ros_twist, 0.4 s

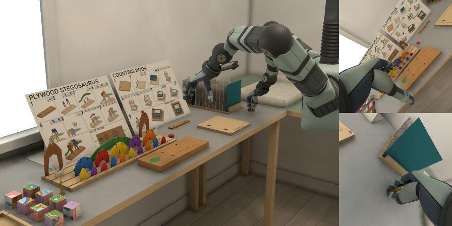R 365 -587 31, 0 1 -100, 76 -65 -1, 1, tips 13 31 104, 20 46 105, 5 44 104, -8 34 53. L 483 130 265, 1 0 -100, -91 41 -1, 81, tips 13 10 103, 18 -89 104, 3 -89 105, -11 -90 102. Base. Camera 154 1653 694, 27 -92 -30, -96 -28 0

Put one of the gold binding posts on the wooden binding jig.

right_twist: {linear: {x: 0.103, y: 0.170, z: 0.041}, angular: {x: 0.16, y: 0.13, z: -0.25}}
right_gripper: {position: 0.000}
right_thumb: {thumb_x: 0.000, thumb_y: 0.000, thumb_z: 0.000}
right_index: {index_x: 0.000, index_y: 0.000, index_z: 0.000}
right_middle: {middle_x: 0.000, middle_y: 0.000, middle_z: 0.000}
right_ring: {ring_x: 0.000, ring_y: 0.000, ring_z: 0.000}
left_twist: {linear: {x: 0.000, y: 0.002, z: 0.000}, angular: {x: 0.00, y: 0.00, z: 0.00}}
left_gripper: {position: 0.081}
left_thumb: {thumb_x: 0.000, thumb_y: 0.000, thumb_z: 0.000}
left_index: {index_x: 0.000, index_y: 0.000, index_z: 0.000}
left_middle: {middle_x: 0.000, middle_y: 0.000, middle_z: 0.000}
left_ring: {ring_x: 0.000, ring_y: 0.000, ring_z: 0.000}
cmd_vel: {linear: {x: 0.000, y: 0.000}, angular: {z: 0.000}}
